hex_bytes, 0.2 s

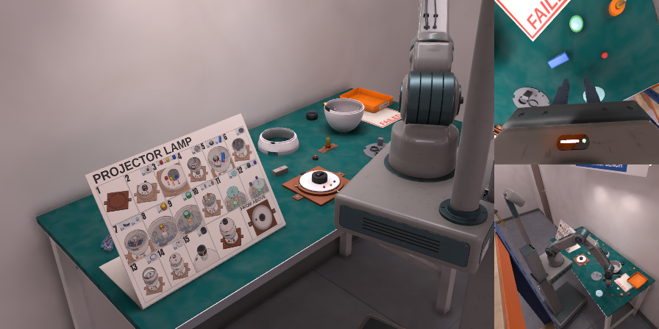R 516 723 1590, 0 100 -1, 99 0 12, 29. Base. Camera 790, -2 48 88, 100 5 0

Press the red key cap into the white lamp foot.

9079A185B800800800BD9800800800
